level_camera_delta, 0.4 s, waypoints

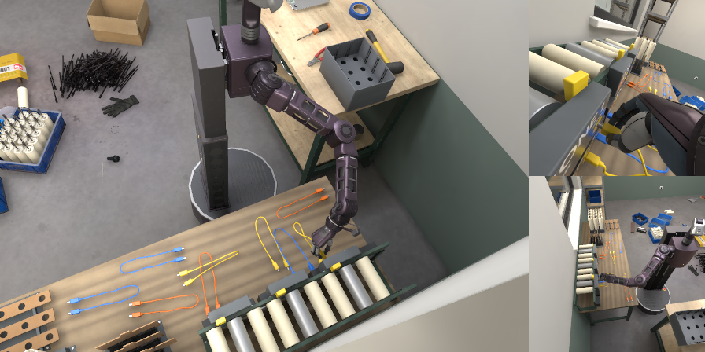R 313 1322 424, 16 92 -35, -91 0 -41, 10, tips 12 28 104, 20 51 105, 6 51 105, -8 36 47, -18 35 43. Base. Camera 2232, 7 87 49, 100 -8 0

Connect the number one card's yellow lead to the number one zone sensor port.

R508502490499500499490t504526488i498488495m499487494r500499501l501499500 B500500500
